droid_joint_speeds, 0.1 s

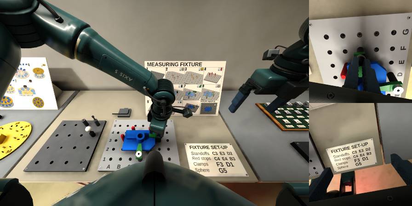R joints 111 75 -86 125 -71 106 -127, 332 -306 243, 0 0 -100, 0 -100 0, 110. L joints 121 2 -122 111 -67 54 165, 335 -22 94, 1 1 -100, -96 29 -1, 9. Torso joints 396. Base. Head 0 44. Camera 111 0 478, 72 0 -69, 0 -100 0

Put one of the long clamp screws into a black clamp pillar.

[0.00, -0.01, 0.00, 0.00, 0.00, 0.00, 0.01, 0.00, -0.02, 0.03, 0.01, 0.02, -0.04, 0.00, -0.15, 1.00, 0.000, 0.000, 0.000, 0.00, 0.00, 0.00]
